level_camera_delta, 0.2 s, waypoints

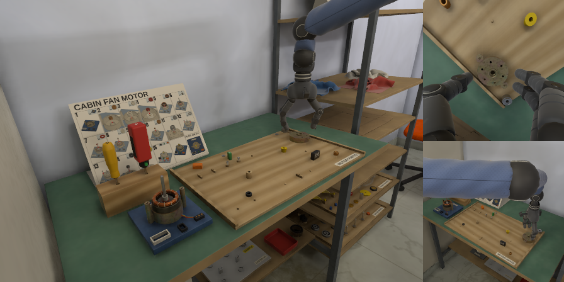R 336 370 993, 0 100 -1, -99 0 17, 84, tips 0 -54 177, 15 52 178, -15 52 178. Base. Camera 445, -3 39 92, 100 7 0

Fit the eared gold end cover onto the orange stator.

R501510500500500500501t500500500i500500500m500500500 B500500500
